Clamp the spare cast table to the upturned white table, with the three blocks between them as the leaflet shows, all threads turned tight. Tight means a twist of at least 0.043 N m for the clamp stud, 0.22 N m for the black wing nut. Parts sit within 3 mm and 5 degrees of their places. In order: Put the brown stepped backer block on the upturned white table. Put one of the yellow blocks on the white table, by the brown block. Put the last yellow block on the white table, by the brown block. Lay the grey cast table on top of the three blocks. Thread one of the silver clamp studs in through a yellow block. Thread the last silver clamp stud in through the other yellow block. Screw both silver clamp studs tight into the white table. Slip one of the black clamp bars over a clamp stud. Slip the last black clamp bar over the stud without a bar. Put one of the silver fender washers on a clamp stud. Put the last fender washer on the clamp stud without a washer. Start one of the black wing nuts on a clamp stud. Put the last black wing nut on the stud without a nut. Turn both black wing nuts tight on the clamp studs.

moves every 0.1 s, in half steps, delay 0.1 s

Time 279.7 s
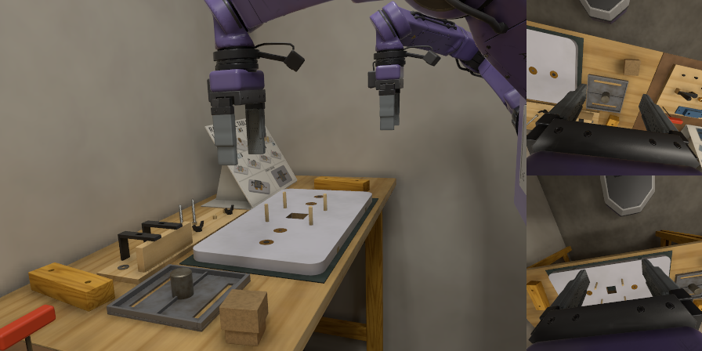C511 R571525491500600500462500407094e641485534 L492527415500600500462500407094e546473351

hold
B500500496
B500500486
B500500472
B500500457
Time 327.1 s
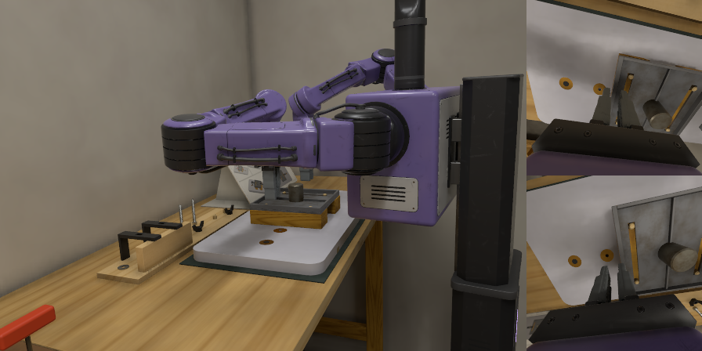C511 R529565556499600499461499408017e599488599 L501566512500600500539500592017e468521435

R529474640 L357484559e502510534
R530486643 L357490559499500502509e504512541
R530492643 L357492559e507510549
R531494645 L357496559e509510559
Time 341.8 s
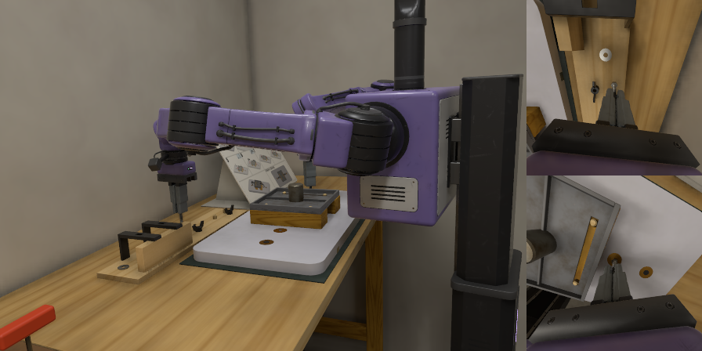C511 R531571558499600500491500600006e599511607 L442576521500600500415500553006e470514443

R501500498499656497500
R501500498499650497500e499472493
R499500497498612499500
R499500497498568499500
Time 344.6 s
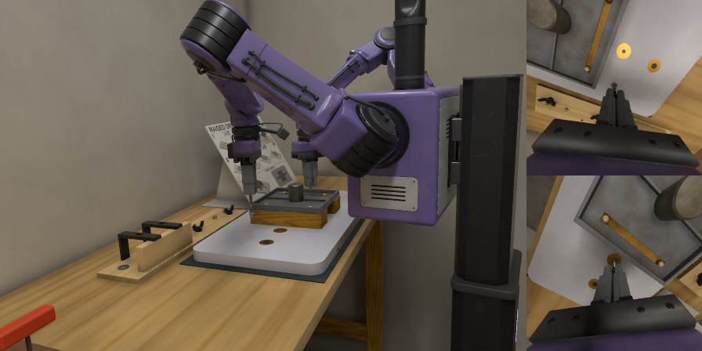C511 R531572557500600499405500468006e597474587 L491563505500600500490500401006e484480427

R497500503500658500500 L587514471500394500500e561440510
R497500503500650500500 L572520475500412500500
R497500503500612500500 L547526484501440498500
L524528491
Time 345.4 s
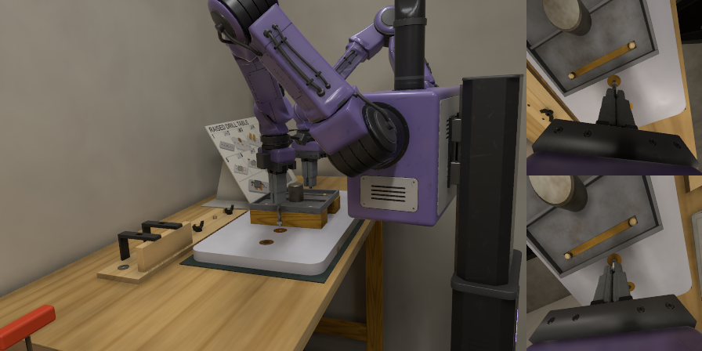C511 R531572557499600499422500563006e593462571 L506568500500600500551500414006e495468430

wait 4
L499500502
hold
hold
R499498502503498499510
hold
hold
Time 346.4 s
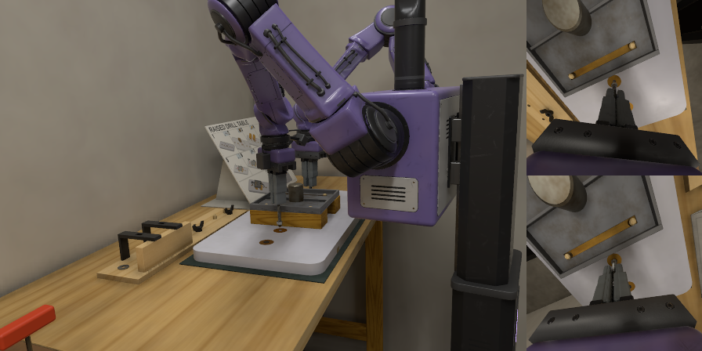C511 R531572557499600499423500563008e593462571 L506568500500600500551500414006e495468430

R500500500500500500500
R500500500500476500500 L500500500
R500500500500434500500e509524543
R500500500500390500500 L500502500
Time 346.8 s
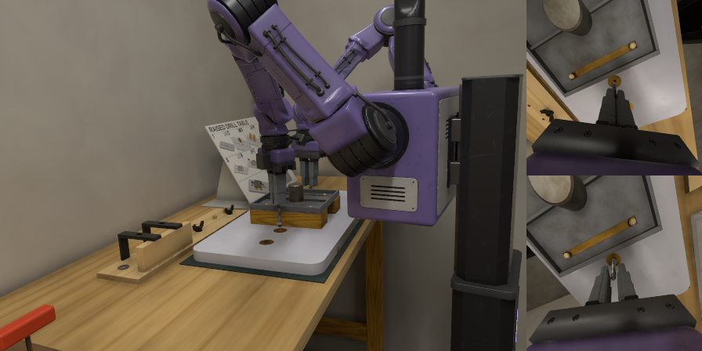C511 R531571558500600500420500560016e593462570 L506568500500600500551500414006e495468430

R500500500500362500500e517552580 L499506502
R500500500499350502500 L500510500
R500500500501348503500e516562577 L500514500
R500500500501346503500 L501514498
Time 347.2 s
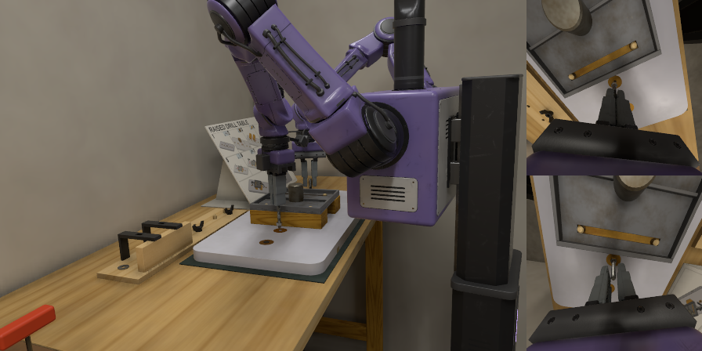C511 R531571558500600499400500495016e595468581 L506569500500600500551500414006e495468430

R500500500502346501500e510564566 L500514500
R500500500502346501500 L500512500500524500500e484516506
R500500500502346501500 L500508500500566500500e465532495
R500500500500346500500 L499504502500608500500e449548486
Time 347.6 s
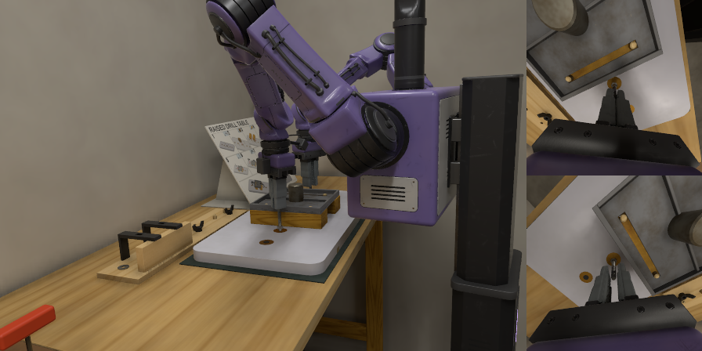C511 R531571558499600500434499425016e597477591 L506571500500600500547500412006e494469432

R499500502500346500500 L497504501500636500500
R499500502500346500500e503556537 L497504501500648500500e441566480
R499500502500346500500 L497504501500652500500
R500500500502344501500e502552529 L497504501500654500500e446570483
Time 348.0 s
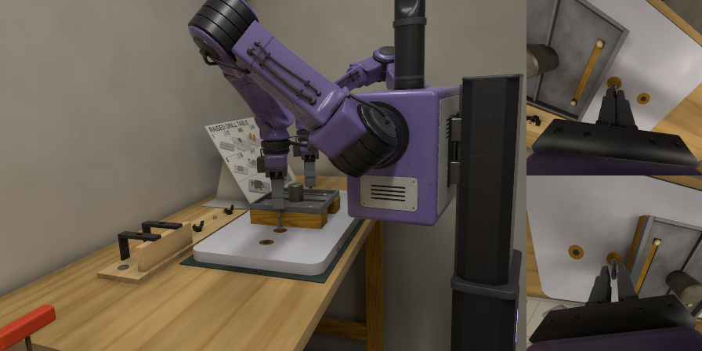C511 R531571558500600499508499400016e598486598 L506571500500600500483500401006e487475429

R498500499502344501500 L497504501500654500500
R498500499501344503500 L497504501500654500500e457568488
R500500500499346502500 L498504499500654500500
R500500500500346500500e503546519 L498504499500656500500e465566491
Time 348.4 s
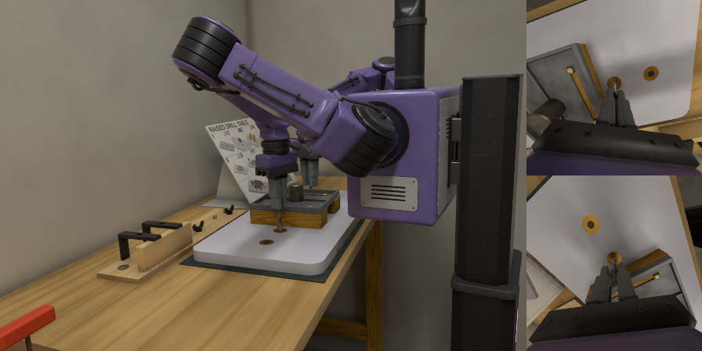C511 R531571558499600500578500437016e599494602 L506571500500600500418500443006e480485427

R500500500500346500500 L498504499500656500500
R498500499502344501500 L498504499500656500500e472562494
R498500499501344503500 L497504501500654500500
R500500500501344503500 L497504501500654500500e477560498
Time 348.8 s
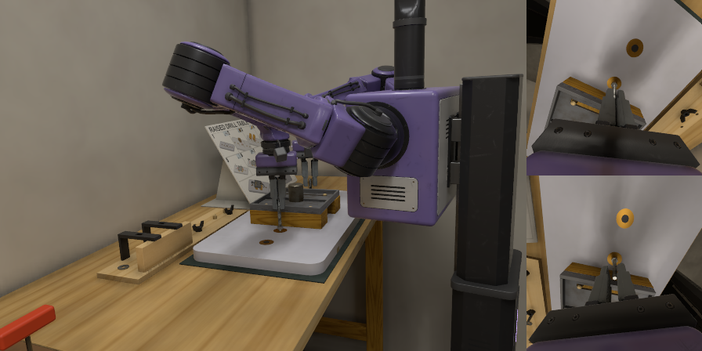C511 R531571558500600499599500512016e599500604 L506571500500600500402500519006e475494425

R500500500500346500500 L497504501500654500500
R500502500500346500500e498538510 L497504501500654500500e481558498
R497502501500346500500 L497504501500656500500
R499502502499344502500 L497504501500656500500e485556500
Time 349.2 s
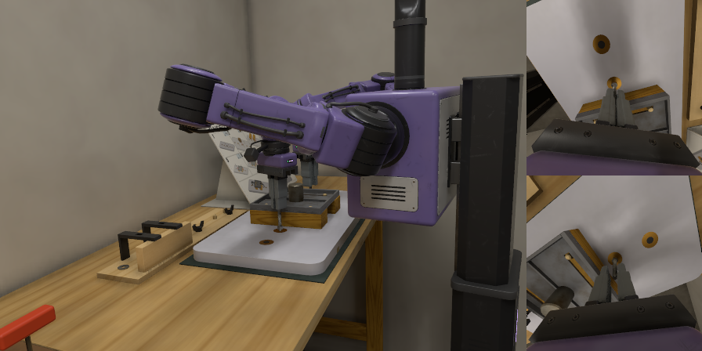C511 R531571557500600500560501580016e599505606 L506571500500600500445500583006e472502425

R499500502501344503500 L497504501500656500500
R500500500501344503500e499534506 L497504501500654500500e487556499
R500500500502346501500 L497504501500654500500
R500500500500370500500 L497504501500654500500e490560502
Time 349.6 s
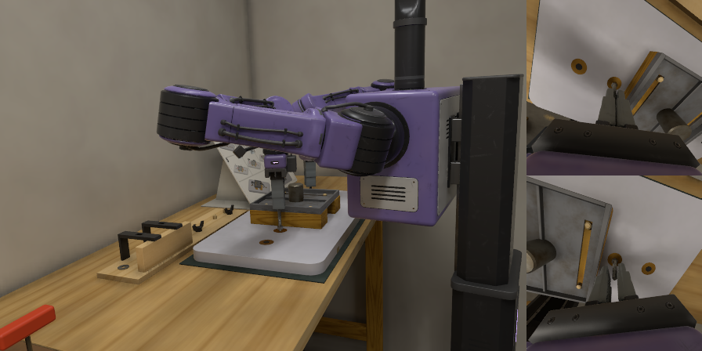C511 R531571558499600500484500599016e599510607 L506571500500600500521500598006e470509425

R500500500500412500500 L497504501500656500500
L497504501500656500500
L497504501500656500500e495556502
L497504501500654500500
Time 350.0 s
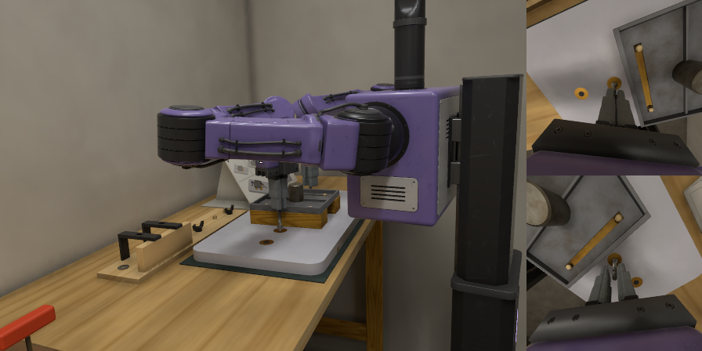C511 R531571558499600500441500581016e598513608 L506571500500600500585500553006e469517425

L497504501500654500500
L497504501500654500500e499554502
Re498506499 L497504501500654500500
L497504501500656500500
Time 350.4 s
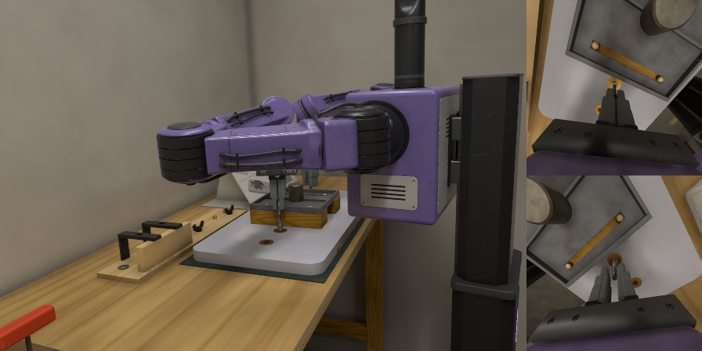C511 R531571558499600500440500580016e598513608 L506571500500600500597500477006e468524426

L497504501500656500500
L497502501500632500500e504550506
L497498501500588500500
L497494501
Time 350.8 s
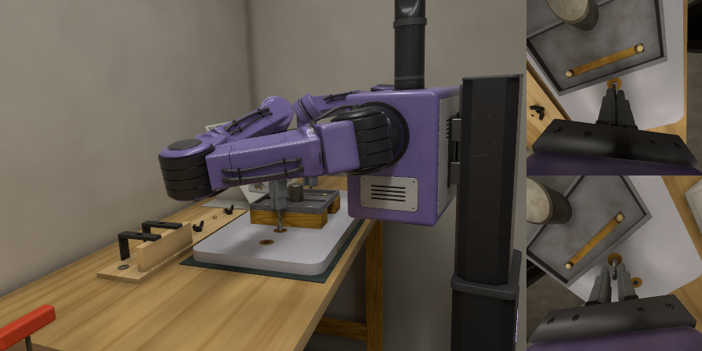C511 R531571558499600500440500580016e599514608 L506571500500600500555500416006e469532427

hold
L497494501500508500500
hold
hold
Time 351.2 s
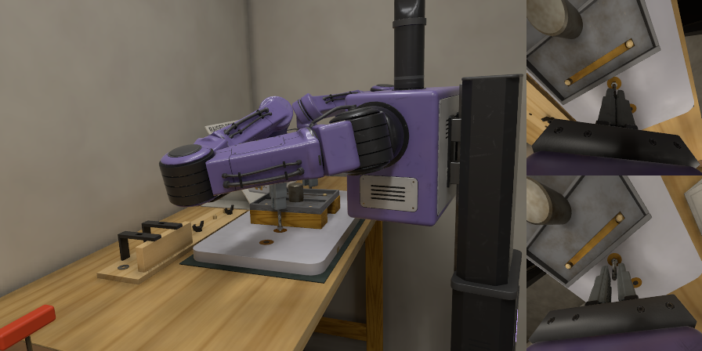C511 R531571558499600500440500580016e598514608 L506571500500600500543500410006e469534427

hold
R500500500500500500484 L497494501500500500510
hold
hold
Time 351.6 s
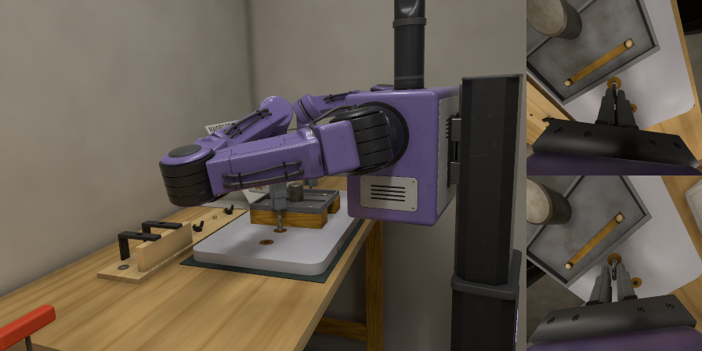C511 R531571558499600500440500580007e598514608 L506571500500600500543500410016e469534428

hold
R500500500500506500500 L500500500500492500500
R500500500500544500500 L500500500500454500500
R500500500500588500500 L500502500500412500500
R500500500500626500500e500476496 L500502500500374500500e495458491
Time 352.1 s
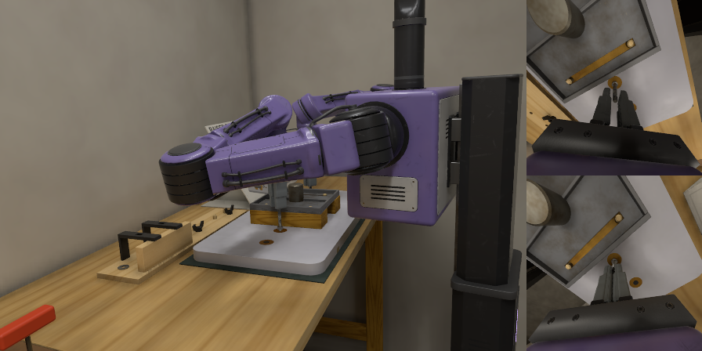C511 R531571558499600500443500582006e598514608 L506571500500600500547500412016e469533428

R500500500498644499500 L500500500502356501500
R500500500498652499500 L500500500502350501500e498456490
R500500500498654499500 L500500500502346501500
R501500498499654497500e499470493 L501500498500346500500
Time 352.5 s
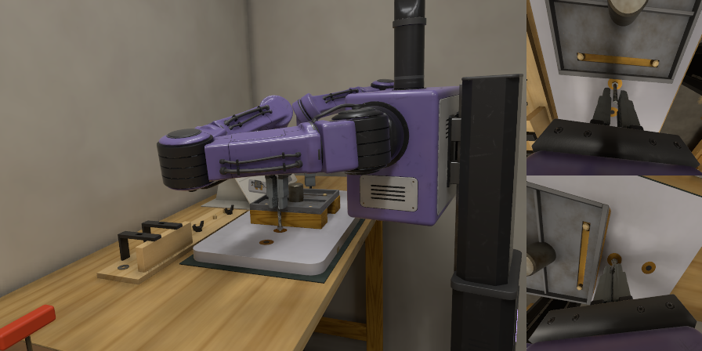C511 R531571558499600500507500600006e599510607 L506571500500600500592500460016e468526426

R501500498499654497500 L501500498500346500500
R499500497499656497500 L500500500500346500500e503452497
R499500497498656499500 L500500500500346500500
R499500497498656499500e500466489 L500500500500344500500
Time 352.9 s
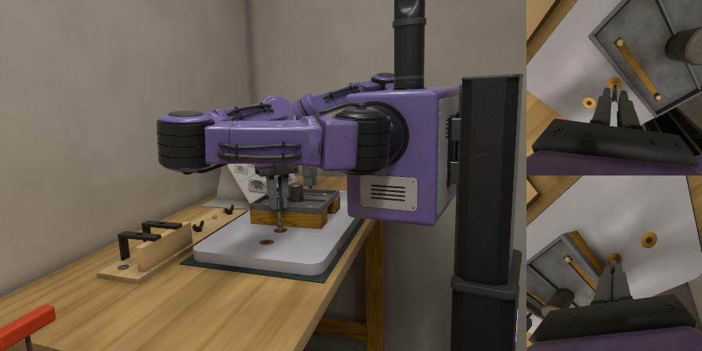C511 R531571558499600500577500564006e599505606 L506571500500600500592500538016e469519425

R499500497498656499500 L498500499500344500500
R499500497498656499500 L498500499500344500500e510450498
R499500497498656499500 L498500499500346500500
R497500497498654499500e501462483 L499500497500346500500e509454500
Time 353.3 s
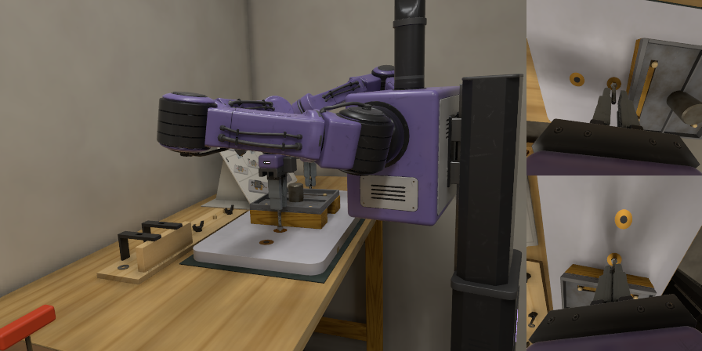C511 R531571558500600500599500489006e599499604 L506571501500600500536500593016e470511425

R497500497498654499500 L498500499500346500500
R496500498498654499500e498458479 L498502499500346500500e513452501
R496500498500656500500 L498502499500346500500
R496500498500656500500e496452474 L498502499500346500500e518450504
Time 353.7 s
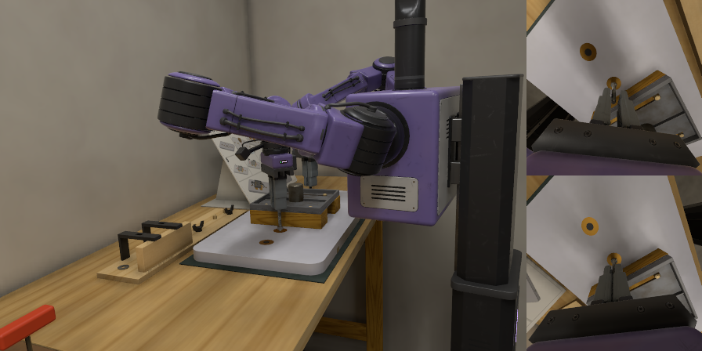C511 R531571558500600499561500421006e599493601 L506571500500600500458500591016e472504425

R496500498500656500500 L498500499500346500500
R496500498498656499500e495450467 L498500499500344500500e522450505
R496500500498656499500 L498500499500344500500
R496500500498656499500e493444457 L498502499500344500500e525448507
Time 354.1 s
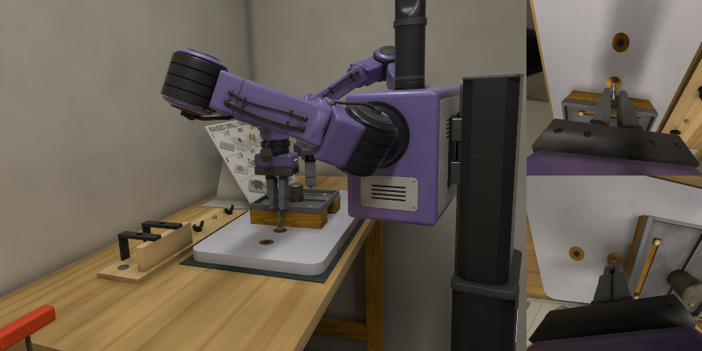C511 R531572558499600500495500400006e598485597 L506571500500600500409500543016e474495425

R496500500498656499500 L498502499500346500500
R496500500498654499500e491442446 L498502499500346500500e533444510
R497500501500654500500 L497500501500354500500
R497500501500656500500e488440433 L497500501500390500500
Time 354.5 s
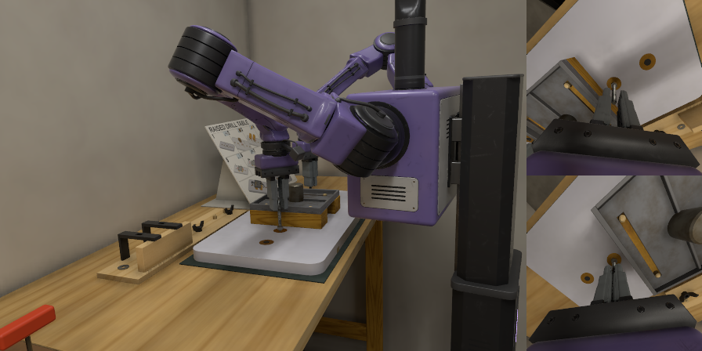C511 R531572557500600500424499434006e597476590 L506572500500600500407500464016e479487427

R497500501500656500500 L497500501500434500500
R497500503500656500500e484444423 L500500500500470500500
R497500503500648500500
R497500503500610500500
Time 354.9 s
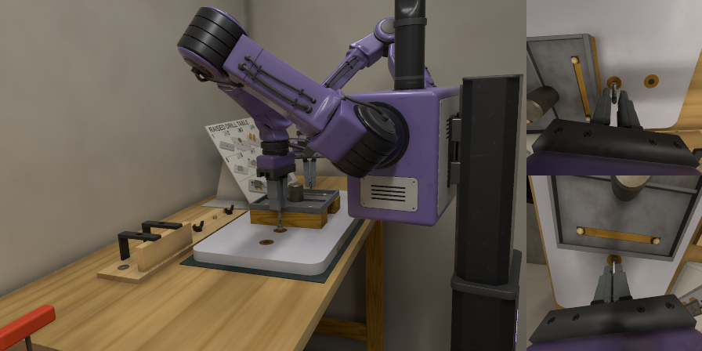C511 R531572557500600499402500519006e595467579 L506572500500600500441500419016e482481428

R497500503502566501500
hold
hold
hold
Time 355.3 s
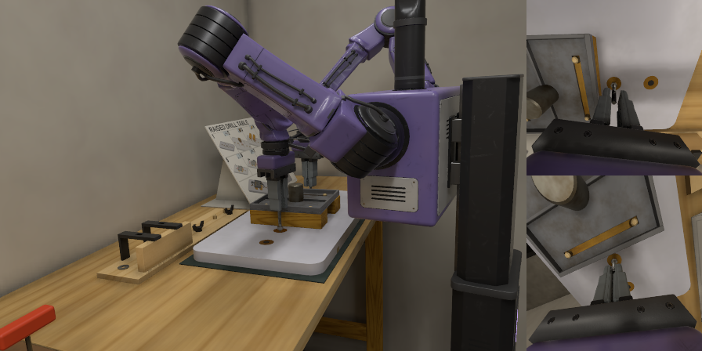C511 R531572557499600499422500562006e594462571 L506571500500600500442500418016e483481428

hold
R499500502501498498510 L497500501500500500484
hold
hold
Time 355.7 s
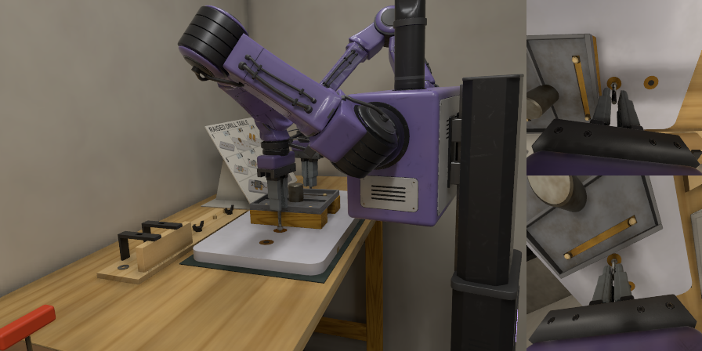C511 R531572558499600499423500563016e593462571 L506571500500600500442500418006e483481428

hold
R498500499502492501500 L498500499500508500500
R498500499502456501500e508516532 L498500499500544500500e483524494
R500500500500412500500 L498500499500588500500
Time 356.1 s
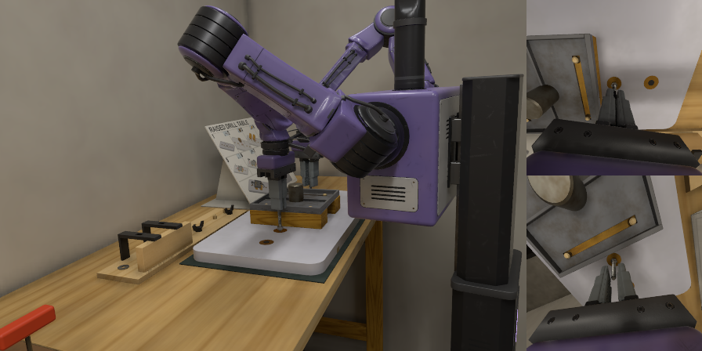C511 R531572558500600500421500562016e593462571 L506571500500600500441500419006e483481428

R500500500500374500500 L498500499500624500500e466556489
R500500500499356502500 L498500499500644500500
R498500499499348502500e518562578 L498500499500652500500e467562492
R500500500501346503500 L498500499500654500500
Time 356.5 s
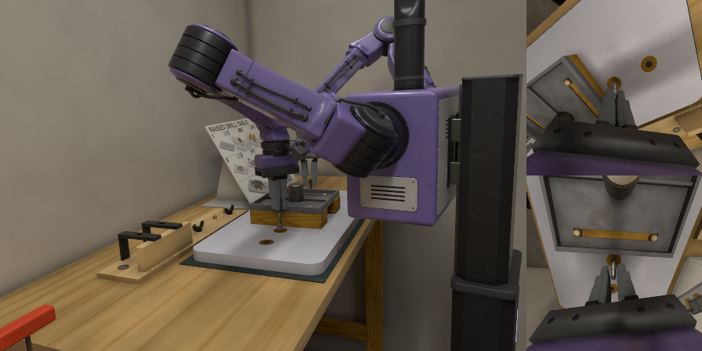C511 R531572558500600499400500506016e595467580 L506571500500600500406500467006e478488426

R500500500502346501500e511566568 L498500499500654500500e472560494
R500500500502346501500 L498500499500654500500
R500500500502346501500e506564555 L498500499500654500500e477558496
R498500499502346501500 L497500501500654500500
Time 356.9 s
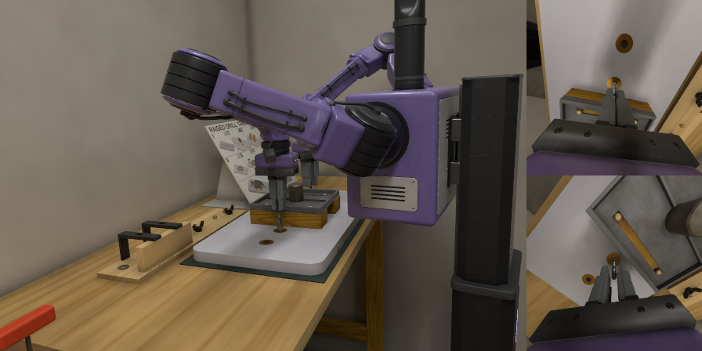C511 R531572558499600499427499432016e597477590 L506572500500600500411500545006e474496425

R498500499500346500500e505562544 L497500501500654500500e482556496
R498500499500346500500 L497500501500654500500
R500500500500346500500 L497500501500654500500
R500500500502346501500e504552530 L497500501500654500500e486554498
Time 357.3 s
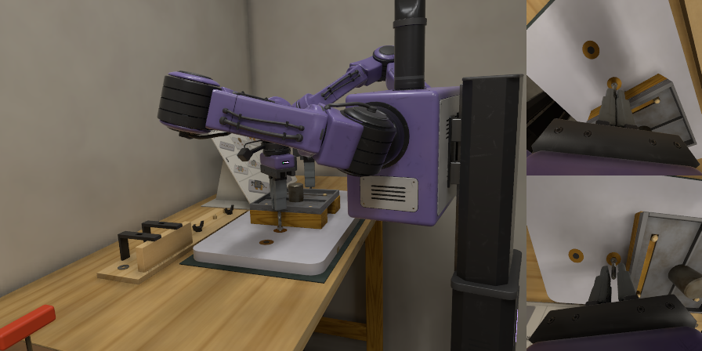C511 R531572558500600499498499400016e598486597 L506572500500600499470500595006e471504425

R500500500501346503500 L496500500501654498500
R500500500502346501500 L497500501501654498500
R498500499500346500500e501546522 L497500501501654498500e492552499
R498500499500344500500 L497500501500654500500
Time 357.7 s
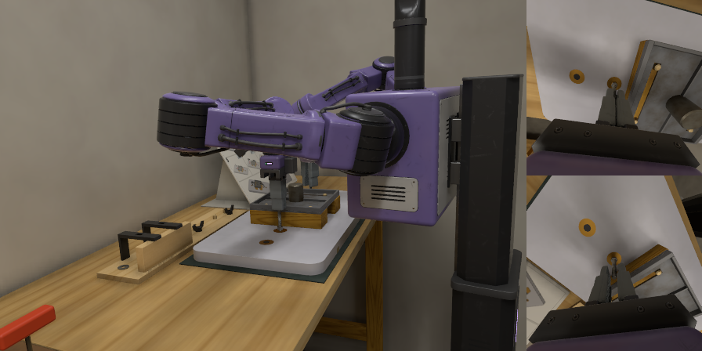C511 R531571558499600500570500429016e599493601 L506572500500600500547500588006e470512425

R498500499500344500500 L497500501500654500500e493554501
R499500502499344502500 L497500501500654500500
R500500500501346503500e501540513 L497500501500654500500e497556503
R500500500501346503500 L497500501500654500500
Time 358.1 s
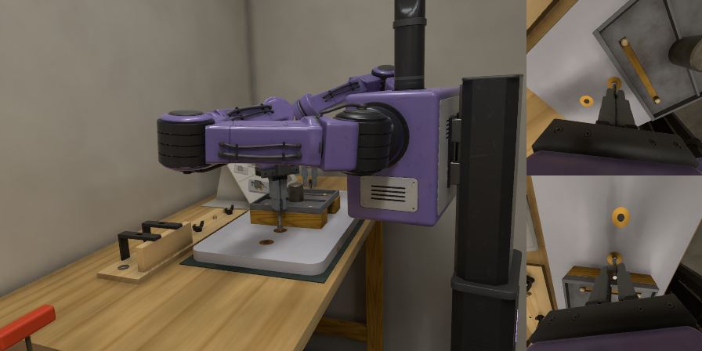C511 R531571558500600499600500502016e599500604 L506572500500600499596500527006e469519425

R500500500502346501500 L497502501500654500500
R500500500502346501500e498536510 L497502501501654498500e502554505
R500500500502344501500 L497500501501654498500
R498500499500344500500 L497500501501646498500e504556506
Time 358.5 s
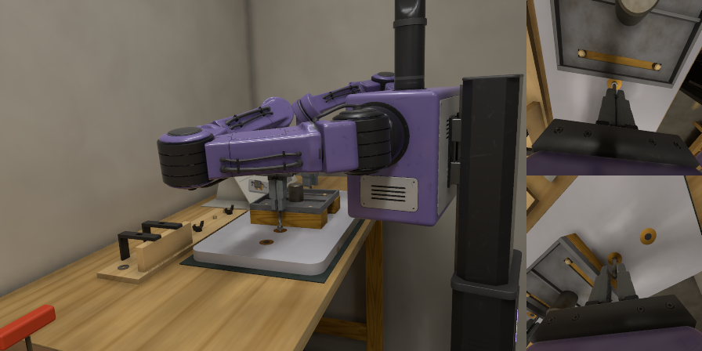C511 R531571558499600500568500573016e599505606 L506572500500600499587500450006e468527426

R498500499500344500500 L497500501500610500500
R498500499500346500500
R500500500499346502500e503538508 L497500501500530500500
R500500500499352502500
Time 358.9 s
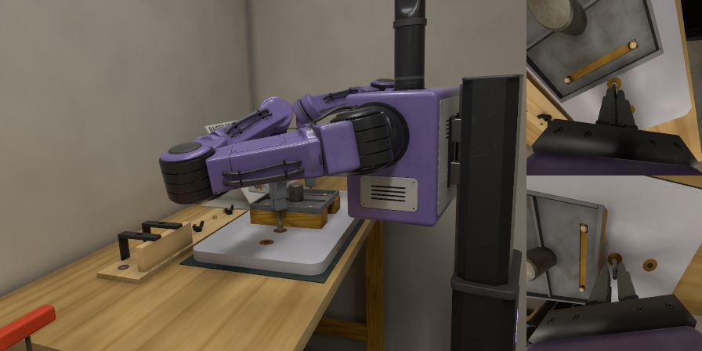C511 R531571558500600500495500600016e598510607 L506572500500600499547500412006e469533427

R499500502499390502500
R497500501500434500500
hold
hold
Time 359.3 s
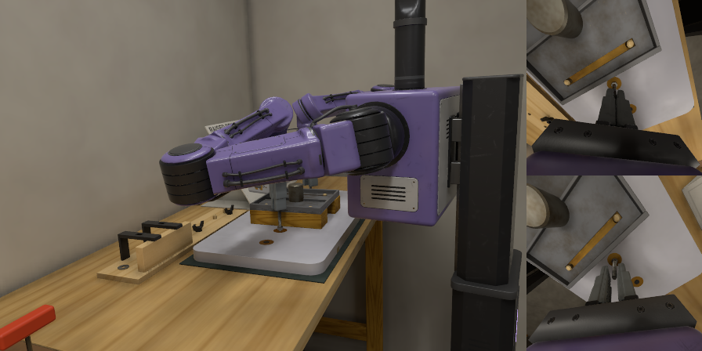C511 R531571558499600499442500582016e599514608 L506572500500600499544500410006e469534427

hold
hold
R500500500500500500484 L497500501500498500510
hold
hold
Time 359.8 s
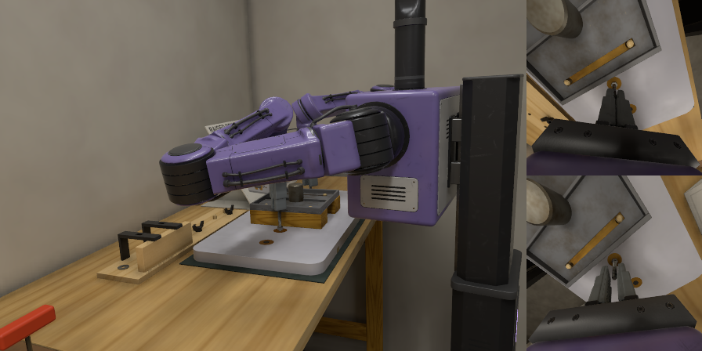C511 R531571558500600499440500580007e598514608 L506572500500600499544500410015e469534427

hold
R500500500500508500500 L503500499500492500500
R500500500500544500500 L503500499500456500500
R500502500500588500500 L502500501500412500500e497472497
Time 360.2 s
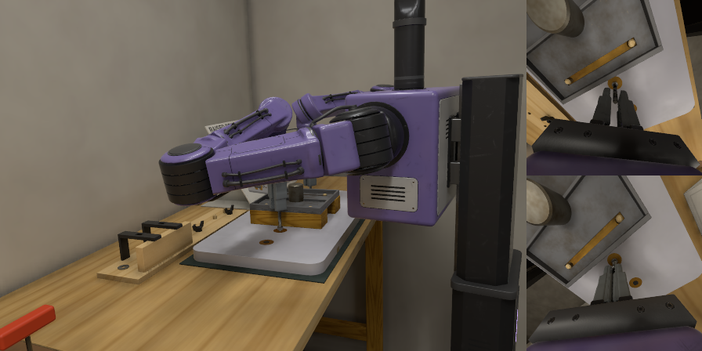C511 R531571558500600499441500580006e598514608 L506572500500600499545500411016e469534427

R500502500500624500500 L500500500502374501500
R500502500500644500500e503476497 L500500500502356501500
R500502500498650499500 L500500500502348501500
R500502500498654499500 L500498500500346500500e500452496
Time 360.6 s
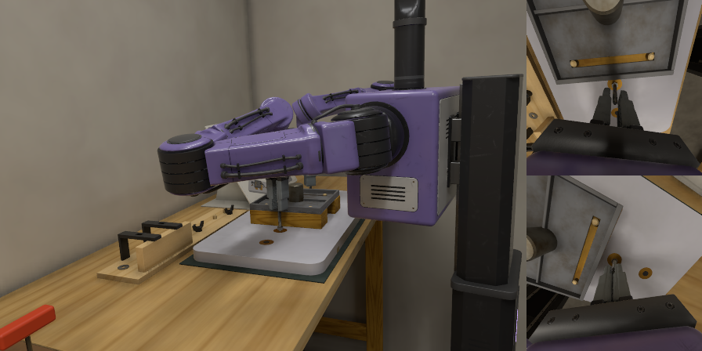C511 R531571558499600500488500599006e599511607 L506572500500600500584500445016e468529426

R501502498498654499500 L500498500500346500500
R501502498499656497500e498466490 L498498499500346500500
R501502498499656497500 L498500499500346500500
R499502497498656499500 L498500499500344500500
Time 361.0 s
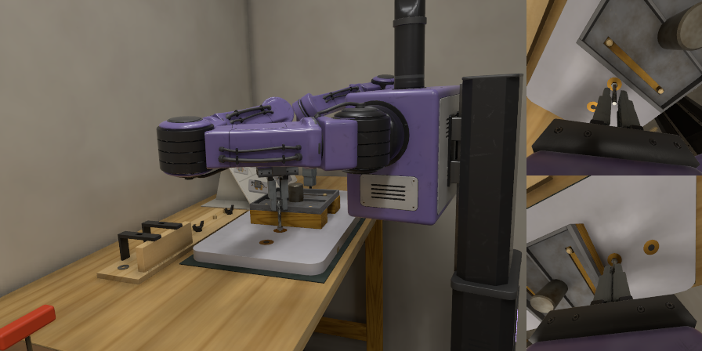C511 R531571558499600500563501578006e599506606 L506572500500600499598500521016e468521426

R499502497498654499500e500468489 L500500500500344500500e506450496
R499502497498654499500 L500498500502344501500
R499502497498654499500 L498500499502346501500e509456500
R499502497498656499500e499464487 L498500499500346500500
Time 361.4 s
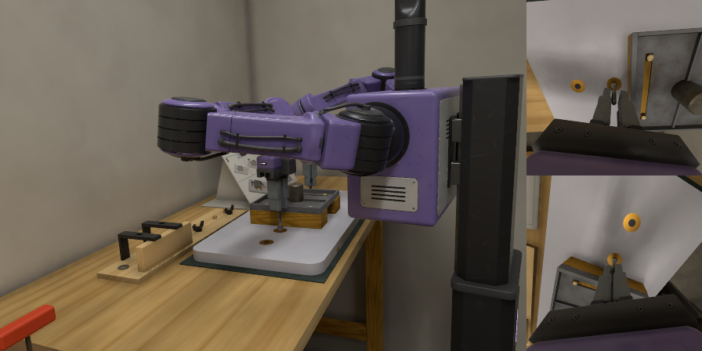C511 R531571558499600500600501509006e599501604 L506572500500600500552500585016e469513425

R497500497498656499500 L498500499500346500500
R497500497498656499500 L498500499500346500500e513450501
R497500497498656499500e498458479 L498500499500344500500
R496500498500656500500 L498498499500344500500
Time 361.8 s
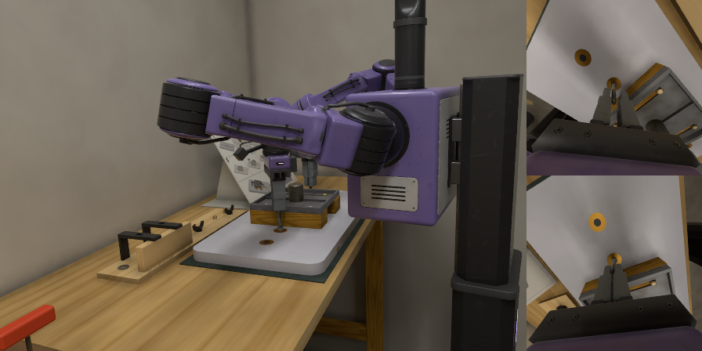C511 R531571558500600500582500442006e599495602 L506572500500600500485500599016e471506425

R496500498500656500500e498454475 L498500499500344500500e518448504
R496500498500654500500 L498498499500346500500
R496500500498654499500 L498500499500346500500e522448505
R496500500498654499500 L498500499500346500500
